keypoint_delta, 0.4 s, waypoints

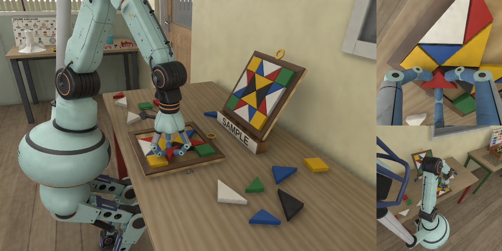R -48 469 700, 0 100 0, 78 1 63, 28, tips 0 -23 132, 18 10 132, -20 10 132. Base. Camera 1323, 1 47 88, 100 -2 0

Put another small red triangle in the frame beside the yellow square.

R498505501511499510489499492t500503499i494498496m507495496 B499500500
